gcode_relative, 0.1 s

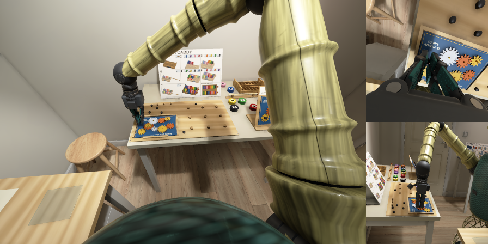R 643 113 858, 0 -1 -100, -10 -100 1, 8. Camera 131 -15 1300, 70 -13 -70, -19 -98 0

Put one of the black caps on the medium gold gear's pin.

G91 G1 X-12.3 Y0.1 Z-1.7 A0.0 B0.0 C0.0 S0.4
